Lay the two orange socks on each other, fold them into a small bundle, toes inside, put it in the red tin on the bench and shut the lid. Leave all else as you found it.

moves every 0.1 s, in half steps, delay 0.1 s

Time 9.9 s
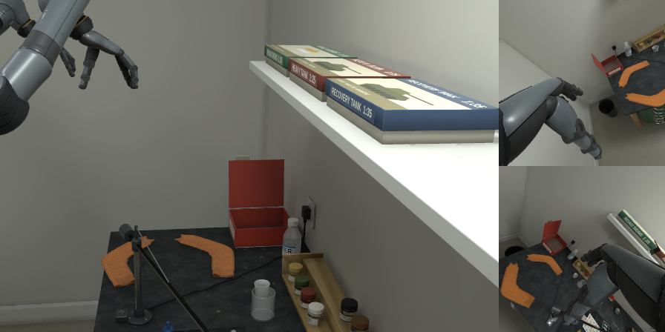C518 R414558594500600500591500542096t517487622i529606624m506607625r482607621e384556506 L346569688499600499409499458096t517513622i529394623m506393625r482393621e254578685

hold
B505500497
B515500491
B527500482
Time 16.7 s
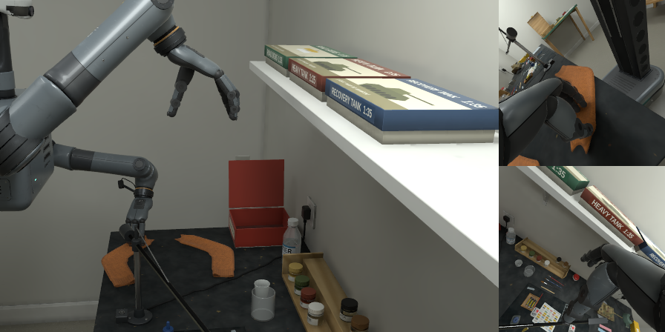C518 R479558521500600500599500512096t517487622i529606623m506607625r482607621e406561463 L411700665500600500506500600032t517478623i526429625m506430625r485429621e332632684

L500504500t500496500i500505500m500505500r500505500
L500506500i500505500m500505500r500505500
L500508500t500496500i500505500m500505500r500505500
L498508500t500496500i500505500m500505500r500505500
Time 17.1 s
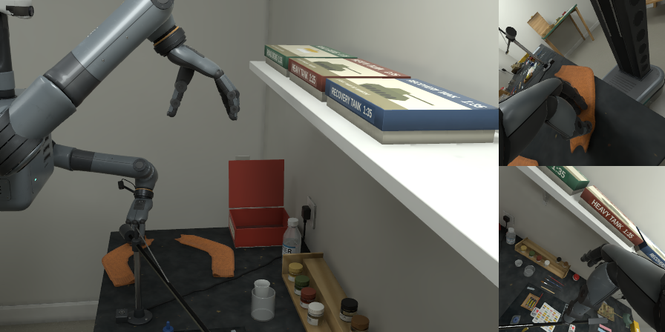C518 R479558521500600500599500512096t517487622i529606623m506607625r482607621e406561463 L411701665500600500506500600023t517474623i525434625m506435625r486434621e332632684

Lt500496500i500505500m500505500r500505500
Lt500496500i499505500m500505500r500505500
L499508504t500495500i499505500m500505500r500505500
R501500502 Lt500495500i499506500m500505500r500506500
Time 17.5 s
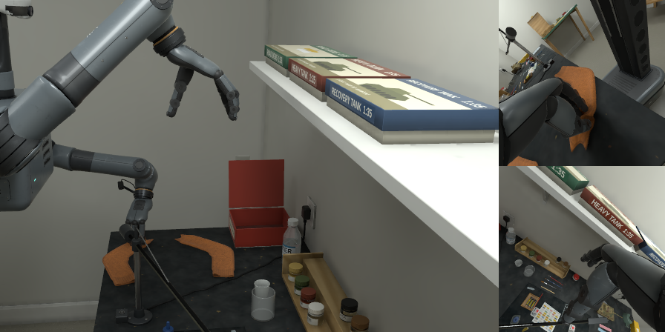C518 R479558520500600500599500512096t517487622i529606623m506607625r482607621e406561463 L411701664500600500506500600013t517470624i525440625m506442625r486441621e332632684

Lt500495500i499506500m500505500r500506500
Lt500495500i499506500m500505500r501506500
Lt500495500i499506500m500505500r501506500
L500506502500500502500t500494500i499507499m500505500r500506500
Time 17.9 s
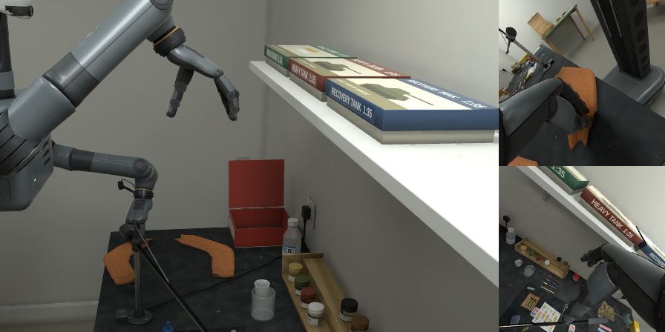C518 R479558520500600500599500512096t517487622i529606623m506607625r482607621e406561463 L411701664500600500506500600003t517465624i524445625m506447625r487447621e332632684

Lt500493500i500502499m500505500
L500508502t500496499i500504499m500502499
Lt502482494i499511496m500506497
L499508504t503470487i498518492m500510495
Lt505461481i498523489m500513493
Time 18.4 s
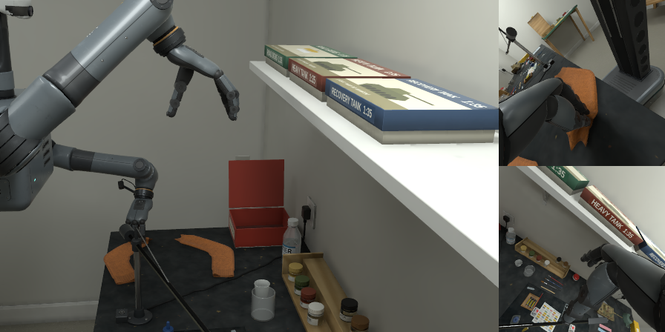C518 R479558520500600500599500512096t517487622i529606623m506607625r482607621e406561463 L411701664499600500506500600000t517464625i524449625m506449625r487453621e332632684

hold
hold
R497506479500506502500 L498484489502500500500
R490512455500512502500 L497458477504500499500
R482514428500518500500 L499430463506498499500
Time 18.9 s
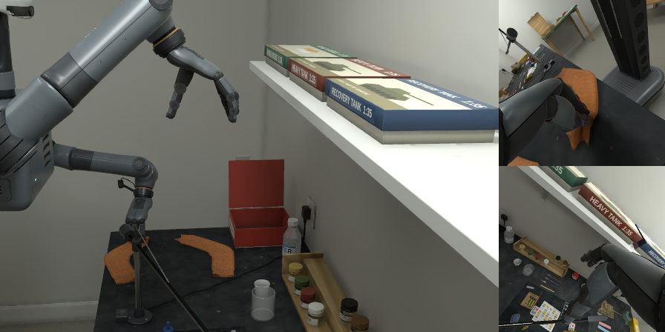C518 R479559518500600500600500509096t517487622i529606623m506607625r482607621e405561463 L411698663499600500506500600000t517463625i524449625m506449626r487453621e331632684

R476516410498522500500 L501410451508496500500
R476520402500522500500 L510402447508490500500
R477522404500522500500 L523402446508484500500
R479522407498524500500 L535406447506478501500
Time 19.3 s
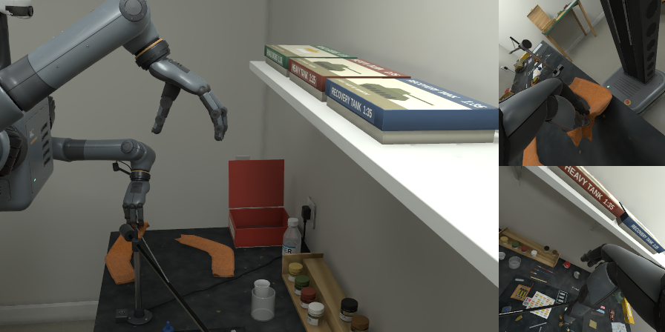C518 R474563498500600500600500493096t517487622i529606623m506607625r482607621e388558457 L413679653500600507501493600000t516463625i524449625m506449626r487453621e329629686

R481520407498524500500 L541410448505474503500
R480520409500522500500 L545410449508470502500e562510508
R481518413500522500500 L543416450508472502500e568510506
R485512441500514500500 L530440462504480501500e555518494
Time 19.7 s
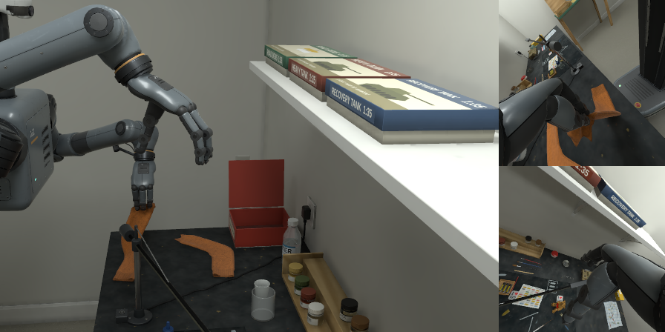C518 R470567481500600500598500478096t517487622i529606623m506607625r482607621e368551458 L420661643497599512484488598000t516463625i524449625m506449626r487453621e340629689

R494506472500506500500 L519466480502488500500e537536476
R498504491500504500500 L515478489500492500500e536580426
R497502493 L512480491500492500500e547612371
R498502489500502502500 L509480488501492502500e548584384
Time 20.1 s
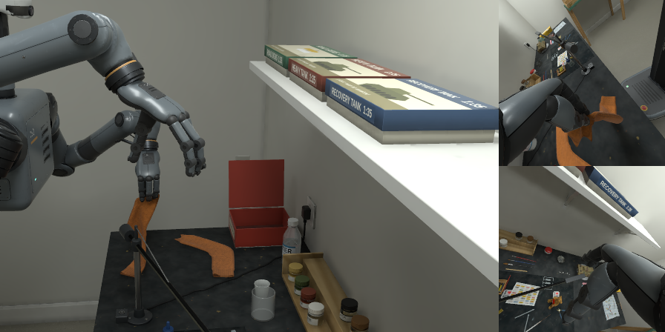C518 R468569472500600500596500471096t517487622i529606623m506607625r482607621e363549459 L426651637495599514473486595000t516463625i524449625m506449626r487453621e350639682

R497502485500502500500 L508480485503492503500e539534441
R496504489500502500500 L510480486503494503500e532504487
R496502493500502500500 L511480490503494503500e529494507
R499500498498502500500 L525464481504482501500e548486515
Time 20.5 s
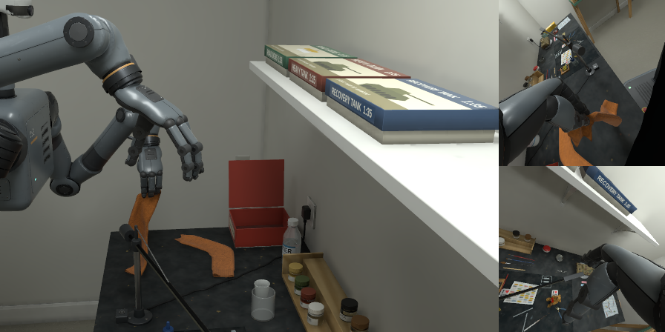C518 R468570469500600500595500469096t517487622i529606623m506607625r482607621e362549459 L428646634493599515468483593000t516463625i524449625m506449626r487453621e358649666

R500500498 L542438461506464499500e578472525
L557432452506448501500e588450545
L563448457503436503500e577428564
L564468472503428503500e562416570
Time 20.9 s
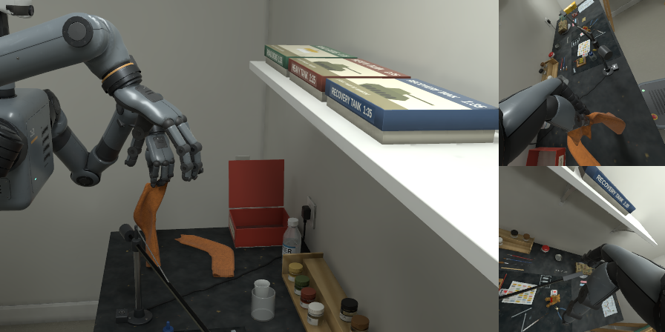C518 R468570469500600499595500469096t517487622i529606623m506607625r482607621e361548460 L437635626487598517442479579000t516463625i524449625m506449626r487453621e373643672

L562484482501424502500e548412565
L559494487500424502500e542420547
L558498489500424500500e543430529
L558500489500424500500e546438513
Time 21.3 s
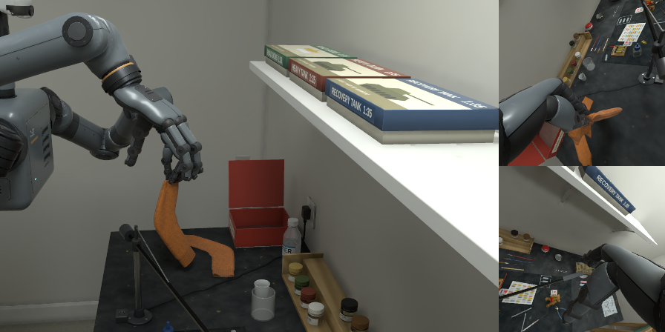C518 R468570469500600499595500469096t517487622i529606623m506607625r482607621e361548460 L450631622477597509410475536000t515463625i524450625m506449626r487453621e386625685

L556500489500424502500e550442504
L556500489500424502500e553436500
L556500491500424500500e554424496
L556500491499426498500e554420490
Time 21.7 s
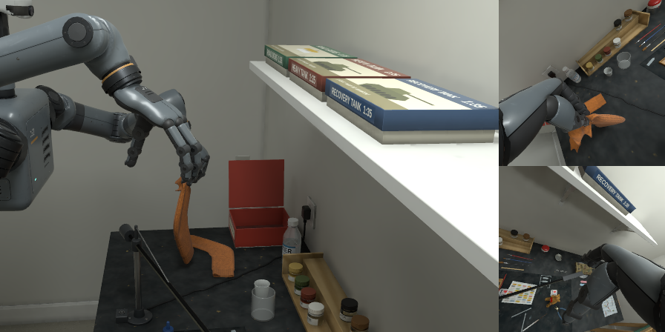C518 R468570469500600499595500469096t517487622i529606623m506607625r482607621e361548460 L462631619474596495405473482000t515463624i524450625m506449626r487453621e397611686

L554498488499426498500t507463482e554422480
L552498488498424500500e554424470
L552498488498424500500e552426461
L552500488500426500500e550424454
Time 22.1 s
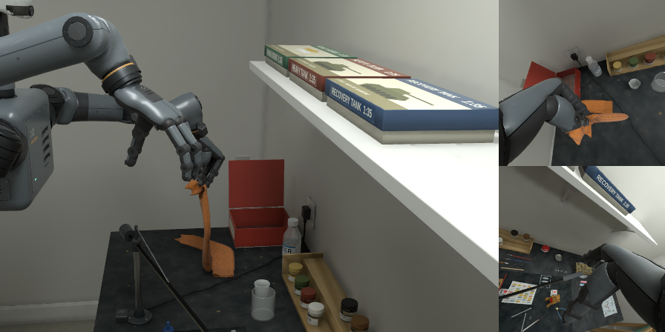C518 R468570469500600499595500469096t517487622i529606623m506607625r482607621e361548460 L474632617480596482430474434000t514463624i524450625m506449626r487453621e409594682

L555498486500426500500e547424447
L553498486499426498500e543438438
L553498486500424498500e541450430
L550500487500424500500e538464425
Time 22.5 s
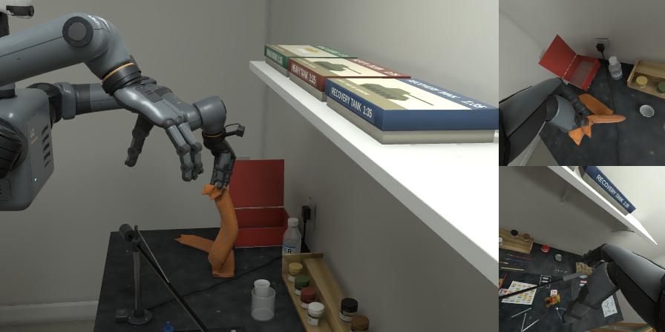C518 R468570469500600499595500469096t517487622i529606623m506607625r482607621e361549460 L486632614493597475476474406000t514463624i524451625m506448626r487453621e420579670

L551500485500426500500e533470420
L553500486500428500500e528478414
L550500487500430500500e526488407
L542500489500440500500e518496416
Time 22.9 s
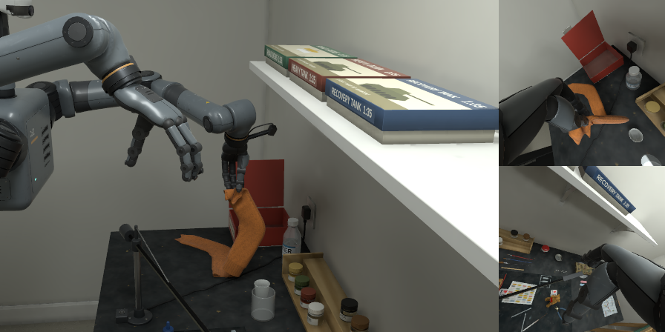C518 R468570469500600499595500469096t517487622i529606623m506607625r482607621e361548460 L498632611507597475529475408000t514463624i524451625m506448626r487453621e427572652

L533498491500454498500e510506432
L519498496500472498500e504506458
R498498501
hold
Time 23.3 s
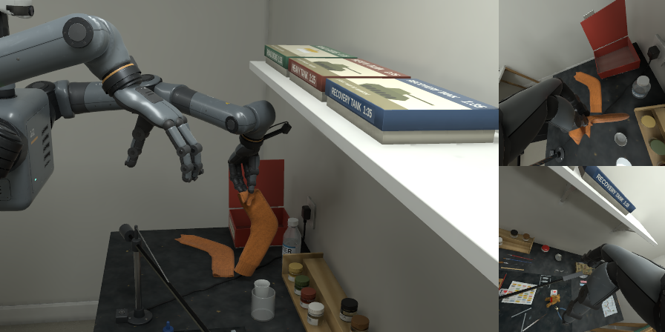C518 R468570469500600499595500469096t517487622i529606623m506607625r482607621e361548460 L504632609514597479555475420000t513463624i524451624m506448626r487453621e430572637

hold
hold
hold
hold
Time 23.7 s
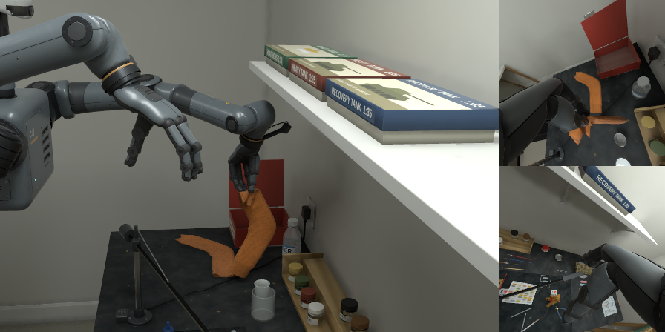C518 R468570469500600499595500469096t517487622i529606623m506607625r482607621e361548460 L504632609514597479555475420000t513463624i524451624m506448626r487453621e430572637

hold
hold
hold
hold
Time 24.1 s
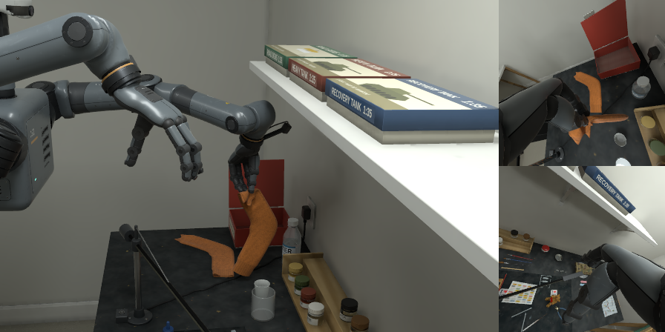C518 R468570469500600499595500469096t517487622i529606623m506607625r482607621e361548460 L504632609514597479555475420000t513463624i524451624m506448626r487453621e430572637

hold
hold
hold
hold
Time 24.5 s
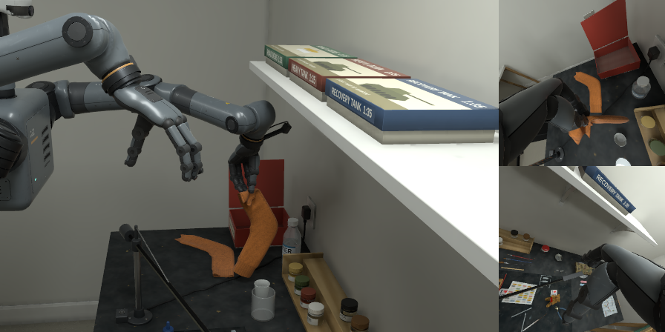C518 R468570469500600499595500469096t517487622i529606623m506607625r482607621e361548460 L504632609514597479554475420000t513463624i524451624m506448626r487453621e430572637

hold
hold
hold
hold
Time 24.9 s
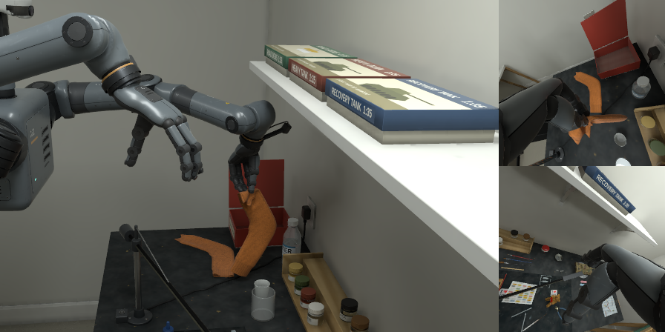C518 R468570469500600499595500469096t517487622i529606623m506607625r482607621e361548460 L504632609514597479554475420000t513463624i524451624m506448626r487453621e430572637

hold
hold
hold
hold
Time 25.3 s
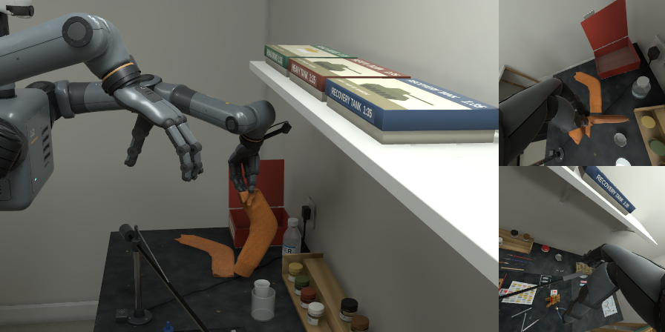C518 R468570469500600499595500469096t517487622i529606623m506607625r482607621e361548460 L504632609514597479554475420000t513463624i524451624m506448626r487453621e430572637

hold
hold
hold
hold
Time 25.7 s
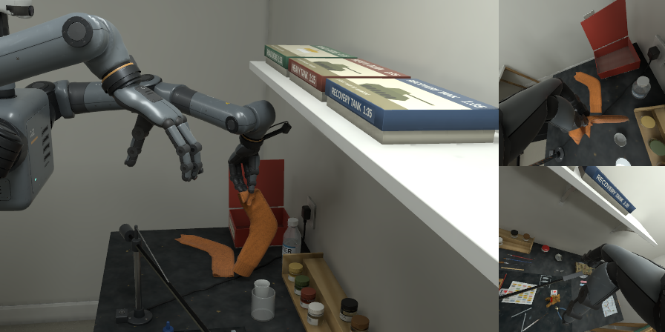C518 R468570469500600499595500469096t517487622i529606623m506607625r482607621e361548460 L504632609514597479554475420000t513463624i524451624m506448626r487453621e430572637

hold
L490512518
L477526538
L467534552
